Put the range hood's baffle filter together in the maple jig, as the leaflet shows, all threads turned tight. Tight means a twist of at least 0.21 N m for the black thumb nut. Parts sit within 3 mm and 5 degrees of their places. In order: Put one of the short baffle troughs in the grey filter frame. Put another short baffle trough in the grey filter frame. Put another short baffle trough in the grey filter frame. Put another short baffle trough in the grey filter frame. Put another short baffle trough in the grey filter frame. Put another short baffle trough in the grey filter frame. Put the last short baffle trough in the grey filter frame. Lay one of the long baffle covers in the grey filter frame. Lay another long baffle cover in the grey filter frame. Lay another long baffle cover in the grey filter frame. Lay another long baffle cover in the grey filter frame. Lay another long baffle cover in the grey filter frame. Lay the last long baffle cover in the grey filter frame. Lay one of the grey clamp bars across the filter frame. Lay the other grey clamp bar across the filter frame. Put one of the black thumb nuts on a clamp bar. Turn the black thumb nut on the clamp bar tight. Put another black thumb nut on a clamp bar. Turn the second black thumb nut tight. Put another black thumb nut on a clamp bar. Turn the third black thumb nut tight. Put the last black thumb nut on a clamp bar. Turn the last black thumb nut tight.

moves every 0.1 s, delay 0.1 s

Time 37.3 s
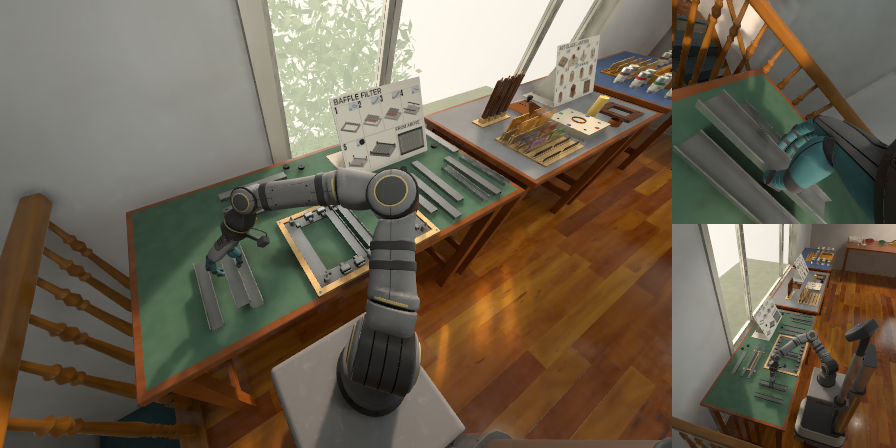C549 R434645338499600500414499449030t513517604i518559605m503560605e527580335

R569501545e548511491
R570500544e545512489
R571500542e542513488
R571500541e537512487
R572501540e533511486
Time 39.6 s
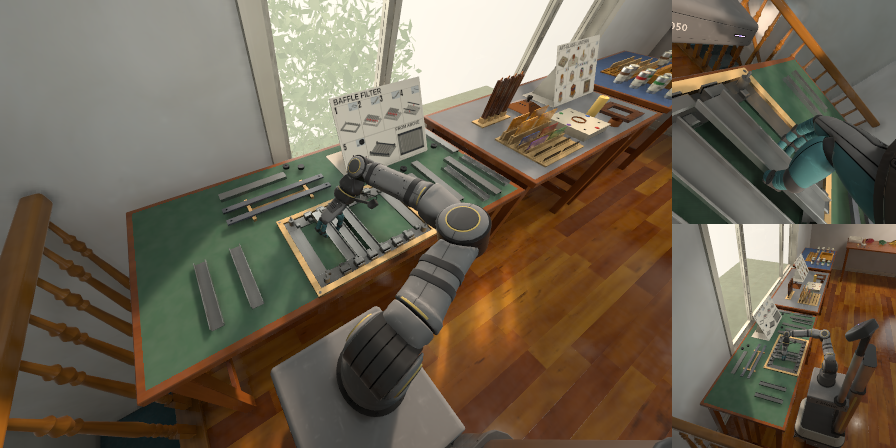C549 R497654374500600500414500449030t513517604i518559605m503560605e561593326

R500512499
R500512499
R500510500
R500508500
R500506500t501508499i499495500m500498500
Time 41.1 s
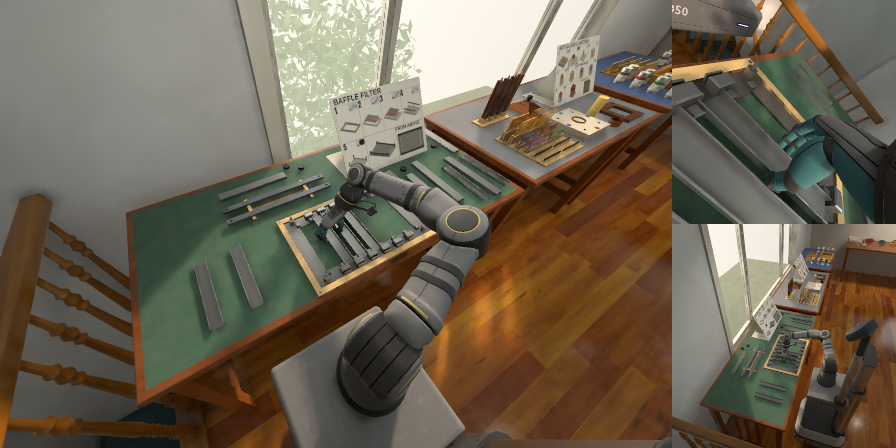C549 R497659373500600501413501450034t513516605i518562605m503563605e561595326

R499501500
Rt501498500
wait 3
R500492501
R499482500t500497500i500502500m500502500
R495470498t500495500i500505500m500504500
R487463493t499497500
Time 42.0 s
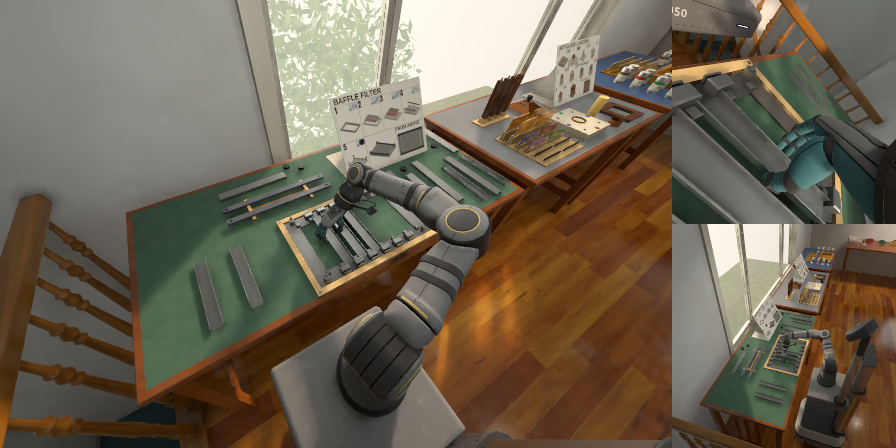C549 R497657373500600501413501450036t513514605i518562605m503563605e561594325

R470465485
R453472477e488485502
R440483470i500501500
R433492466
R430497464499499501500
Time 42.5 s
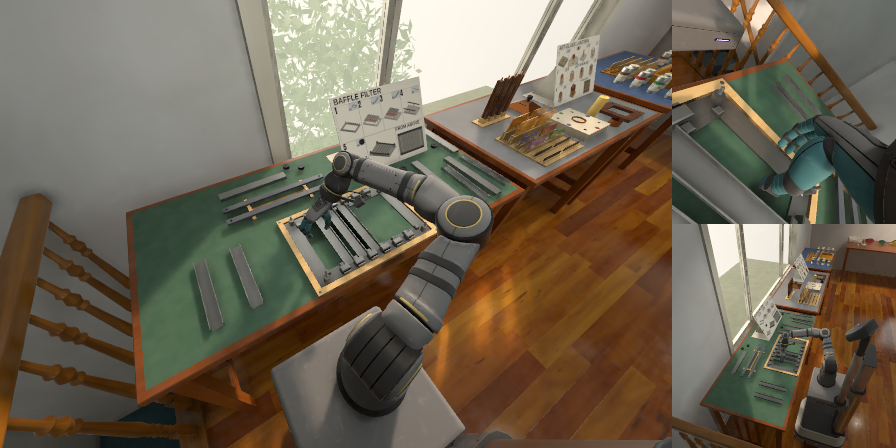C549 R482645366501600501413501450043t513511605i518567605m503567605e556586326

R428499463t500501500
R428500463
R429500463
R432501465
R436504467e458497514
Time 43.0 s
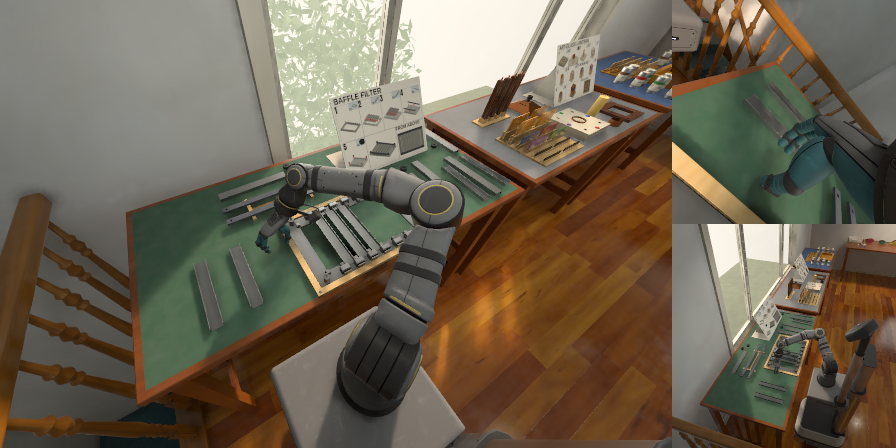C549 R454644352501600501414501449043t513512605i518567605m503567605e541582332

R446510472
R458516478
R474519486
R487518493
R495513498
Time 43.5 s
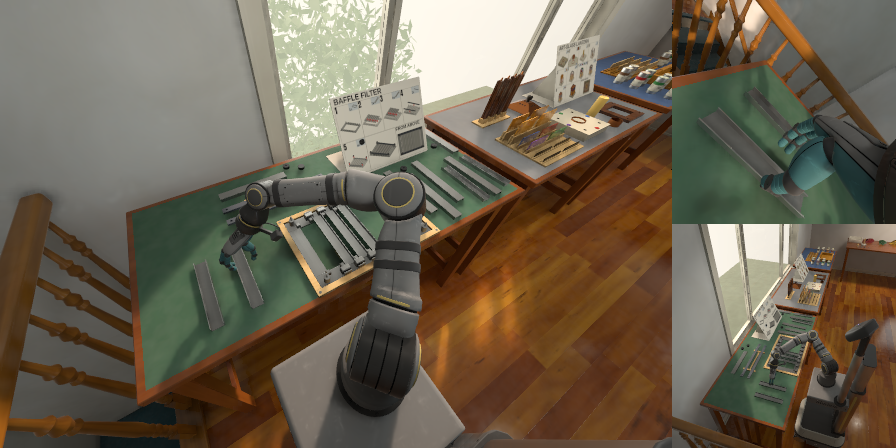C549 R437649343500600500414501449042t513512605i518567605m503567605e530583336

hold
R500503500499500500500
R500500500
hold
hold
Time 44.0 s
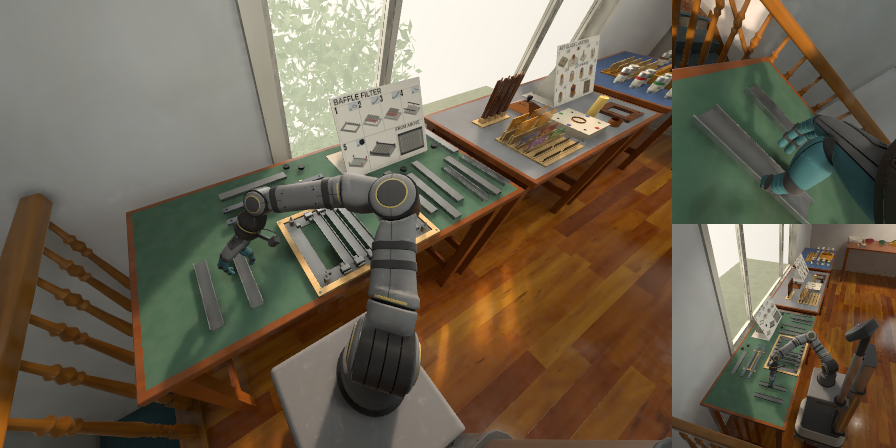C549 R436652342500600500414500449042t513512605i518567605m503567605e529585337

hold
R500504500
R501508500501500500500
R501514500
R501516500
R500517501
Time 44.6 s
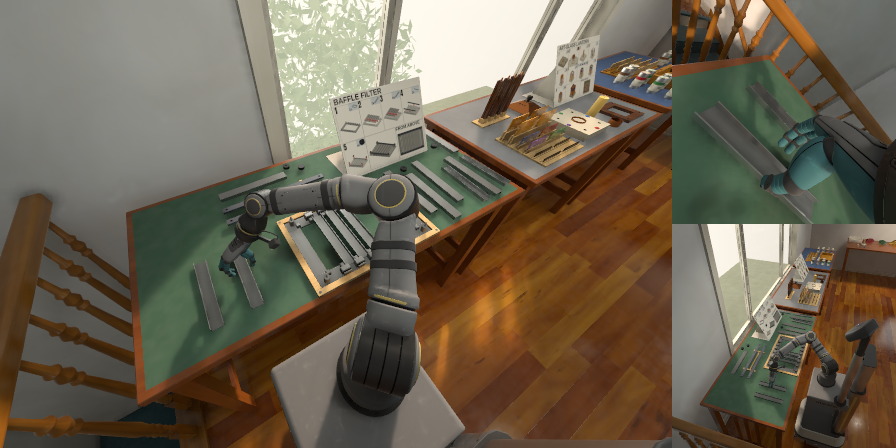C549 R436656342500600500414500449042t513512605i518567605m503567605e529586337

R500515501t500503500i500497500m500497500
R500511501t500505500i500495500m500495500
R500507500t500505500i500495500m500495500
R500504500t500505500i500495500m500495500
Rt500504500i500495500m500495500
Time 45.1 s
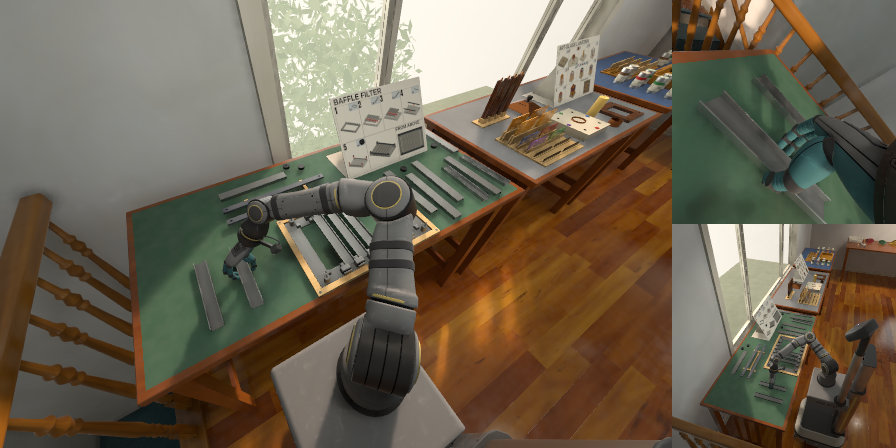C549 R436660342500600500414500449033t513516605i518562605m503562605e528587338

Rt500499500i500495500m501500500
Rt500504499i500498499m500500499
Rt501509498i500497499m500499499
Rt501512498i500496499m500497499
R500498500t501510498
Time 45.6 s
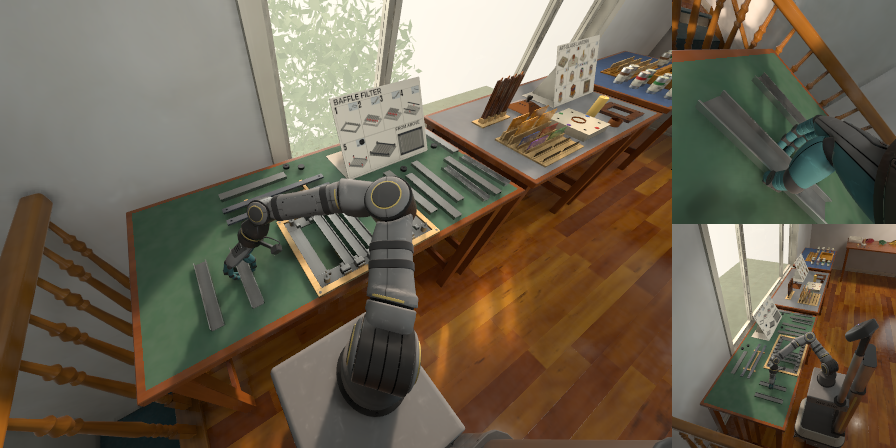C549 R436660342500600501414500449030t513517604i518560605m503561605e528587338

R500491500i499494499
R501481501499500501500
R504468502
R511460506
R528462514
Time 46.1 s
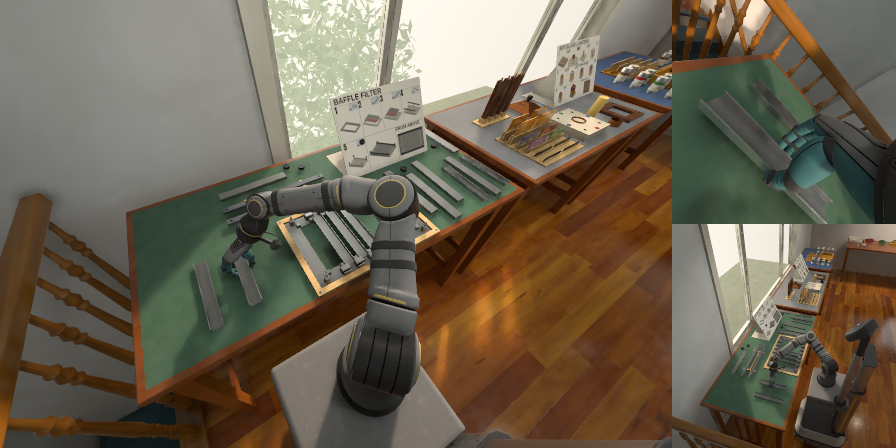C549 R436654342499600500414499449030t513518604i517560605m503561605e529586337

R546469523e538494487
R561481530e546501486
R569490534e547506485
R573497535e545509484
R574500536e541510483
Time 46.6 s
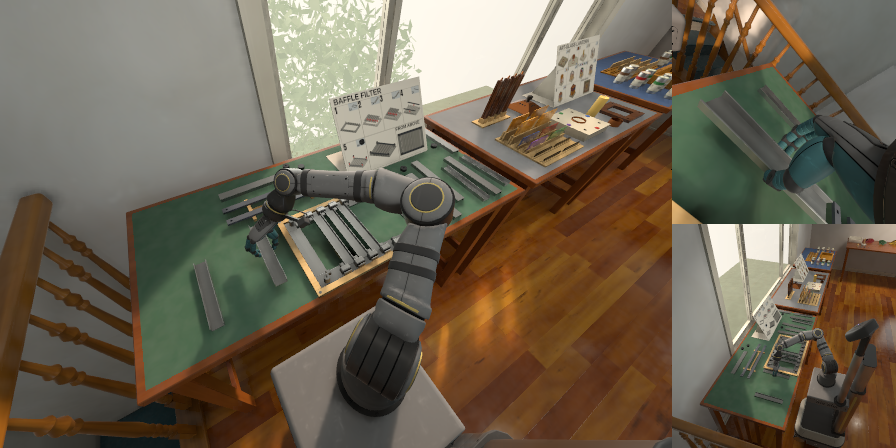C549 R458645353499600500414499449030t513518604i517560605m503561605e546584331

R572502535e535510484
R568504533e529511486
R558510528e522512490
R546516522e516512494
R529520514e509512499
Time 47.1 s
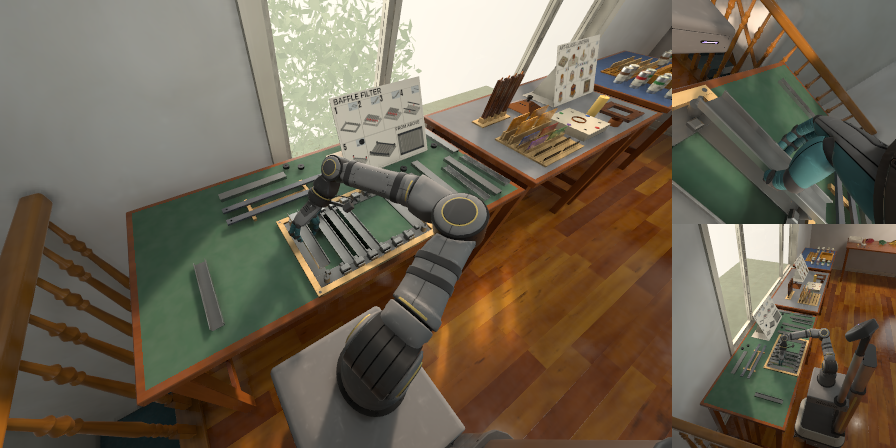C549 R483647366499600500414499449030t513518604i517560605m503561605e558589326

R516519508t500508499
R506514503
hold
hold
hold
